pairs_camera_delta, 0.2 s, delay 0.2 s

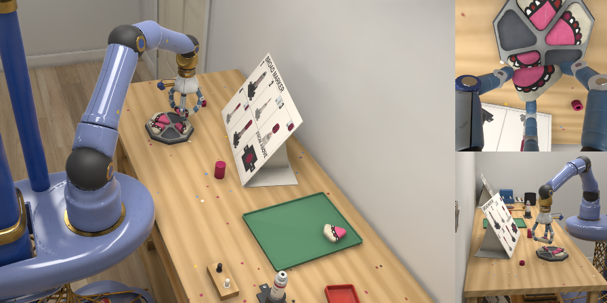R -153 -147 1663, -10 77 62, 11 -62 78, 69, tips 0 -36 146, 46 27 147, -33 19 147. Base. Camera 1053, 10 -76 -64

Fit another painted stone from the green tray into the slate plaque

position x=-31 y=-16 z=+48 rotation rx=+0.0 ry=+4.7 rz=+3.4 grip=-15 thumb thumb_x=+0 thumb_y=+10 thumb_z=-3 index index_x=-15 index_y=-9 index_z=-1 middle middle_x=+14 middle_y=-6 middle_z=-3
